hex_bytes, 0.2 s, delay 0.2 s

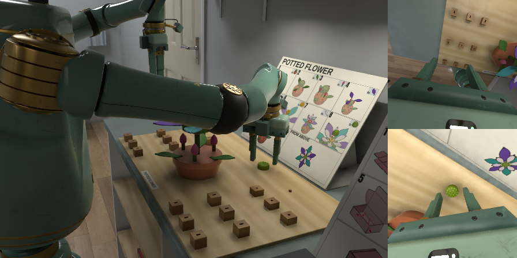R 187 394 908, 0 100 0, 90 0 -44, 50. L -117 204 1140, 1 100 1, 38 1 -93, 70. Base. Camera 434, 0 32 95, 100 1 0

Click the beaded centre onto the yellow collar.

7FE8018098008008008AF8008008008008008005C9800800800
